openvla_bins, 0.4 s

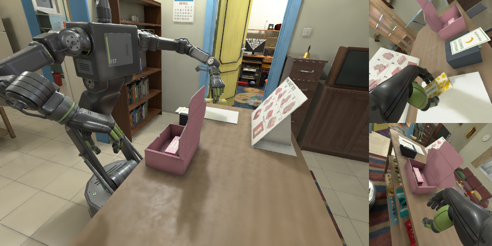R -229 72 528, 3 87 49, 89 -24 38, 31, tips 15 23 124, 21 70 125, 4 70 125, -13 70 121, -27 72 109. L 181 -147 1101, 2 91 41, -13 -40 91, 40, tips 15 -19 124, 24 -74 125, 7 -74 125, -10 -42 56, -22 -42 51. Base. Camera 1240, 5 -89 -45

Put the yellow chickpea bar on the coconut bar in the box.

128 128 128 128 128 128 83 128 128 128 128 128 128 128 128 128 128 128 128 128 128 128 91 150 77 127 87 107 68 128 128 128 128 128 128 128 128 128 128 128 128 128 128 128 128 128 128
